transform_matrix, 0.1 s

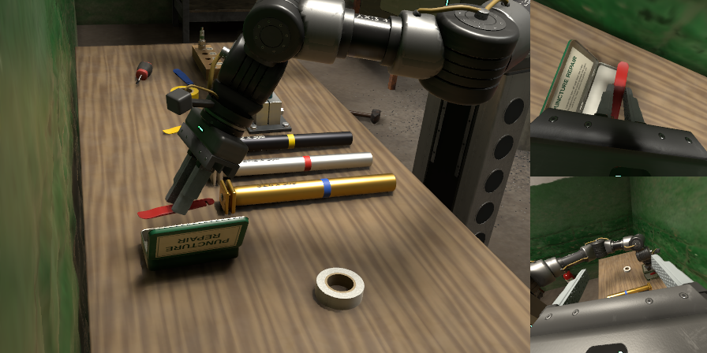R 400 -22 441, 37 91 -19, 93 -37 5, 110. L 738 222 70, 50 -3 -86, -7 -100 -1, 18. Camera 1008 879 511, -46 -74 -49, -86 50 6
right matrix: 0.026 0.929 0.368 0.400 0.192 -0.366 0.910 -0.022 0.981 0.047 -0.188 0.441; gripper: 0.110
left matrix: 0.861 -0.071 0.504 0.738 -0.066 -0.997 -0.028 0.222 0.505 -0.009 -0.863 0.070; gripper: 0.018

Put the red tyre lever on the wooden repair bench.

right matrix: 0.026 0.929 0.368 0.400 0.191 -0.366 0.911 -0.023 0.981 0.046 -0.187 0.441
left matrix: 0.859 0.105 0.500 0.746 0.086 -0.994 0.061 0.187 0.504 -0.009 -0.864 0.071; gripper: 0.014
